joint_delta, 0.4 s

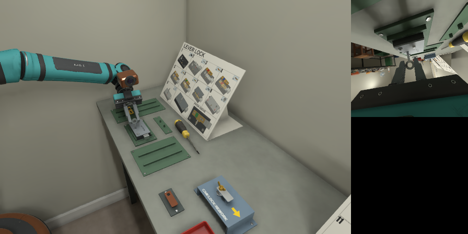R joints 12 18 95 -53 95 120, 687 -317 65, -48 -70 -52, 83 -56 -1, 23. Camera 189 -865 574, 68 47 -57, 56 -83 -2

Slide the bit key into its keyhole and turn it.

R501501503501497503477
